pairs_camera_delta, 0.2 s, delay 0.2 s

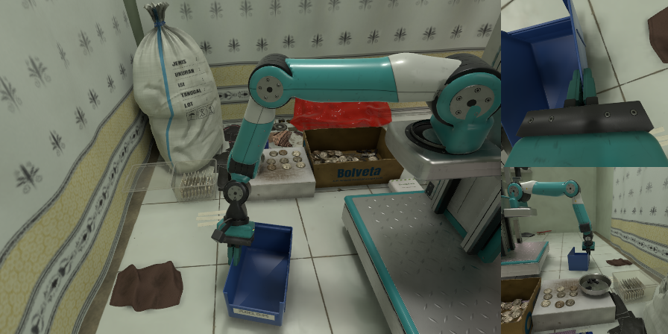R -44 251 780, -5 99 10, -98 -7 19, 3. Camera 774, -4 -80 -60

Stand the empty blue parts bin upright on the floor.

position x=+0 y=+0 z=+0 rotation rx=-0.2 ry=+0.0 rz=+0.0 grip=+30
